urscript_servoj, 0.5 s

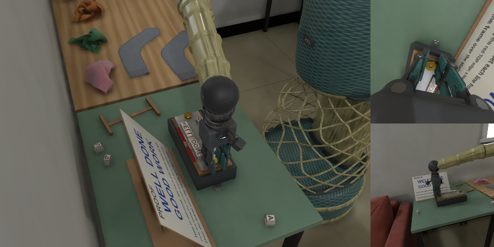R joints 104 -6 77 76 107 80 -15, 701 324 87, 0 0 -100, 100 6 0, 24. Torso joints 486. Camera 973 863 822, -24 -67 -70, -94 35 -2
servoj([1.8180, -0.1007, 1.3422, 1.3226, 1.8744, 1.3900, -0.2669])
rq_move(199)
set_torso([0.486])

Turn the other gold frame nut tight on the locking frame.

servoj([1.8797, -0.1131, 1.2539, 1.3086, 1.9682, 1.3263, 0.7397])
rq_move(213)
